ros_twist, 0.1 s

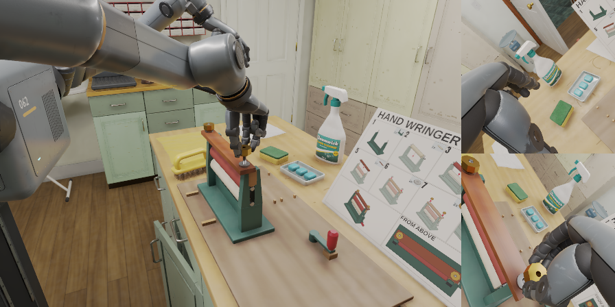R 542 -93 242, -1 0 -100, 70 71 0, 22, tips 17 25 123, 25 62 124, 6 64 124, -13 42 57. L 569 252 367, 0 0 -100, -100 0 0, 96, tips 17 13 122, 29 -106 123, 6 -107 125, -18 -107 121. Base. Camera 409 -676 503, 16 89 -42, 98 -18 -2

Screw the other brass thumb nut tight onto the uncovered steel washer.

right_twist: {linear: {x: 0.001, y: -0.005, z: -0.042}, angular: {x: 0.00, y: 0.00, z: 0.00}}
right_gripper: {position: 0.007}
right_thumb: {thumb_x: 0.000, thumb_y: 0.000, thumb_z: 0.000}
right_index: {index_x: 0.000, index_y: 0.000, index_z: 0.000}
right_middle: {middle_x: 0.000, middle_y: 0.000, middle_z: 0.000}
right_ring: {ring_x: 0.000, ring_y: 0.000, ring_z: 0.000}
left_twist: {linear: {x: 0.000, y: 0.000, z: 0.000}, angular: {x: 0.00, y: 0.00, z: 0.00}}
left_gripper: {position: 0.096}
left_thumb: {thumb_x: 0.000, thumb_y: 0.000, thumb_z: 0.000}
left_index: {index_x: 0.000, index_y: 0.000, index_z: 0.000}
left_middle: {middle_x: 0.000, middle_y: 0.000, middle_z: 0.000}
left_ring: {ring_x: 0.000, ring_y: 0.000, ring_z: 0.000}
cmd_vel: {linear: {x: 0.000, y: 0.000}, angular: {z: 0.00}}
